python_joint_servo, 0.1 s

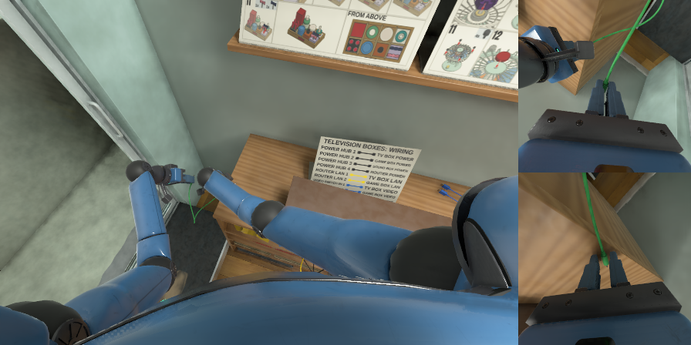R joints -37 35 38 -26 -71 109, 570 42 19, 29 -29 -91, 88 46 14, 21. L joints 12 13 89 31 -90 -17, 568 198 122, 27 -47 -84, 22 88 -43, 10. Torso joints 742. Base. Camera 98 -12 873, 52 -9 -85, -17 -99 0
right.servo_j([-0.649, 0.616, 0.657, -0.445, -1.241, 1.910])
right.gripper.move(0.021)
left.servo_j([0.202, 0.227, 1.548, 0.544, -1.573, -0.297])
left.gripper.move(0.010)
torso.move(0.742)
base.move(0.000, 0.000, 0.000)

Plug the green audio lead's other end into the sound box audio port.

right.servo_j([-0.649, 0.617, 0.656, -0.446, -1.241, 1.910])
right.gripper.move(0.000)
left.gripper.move(0.000)
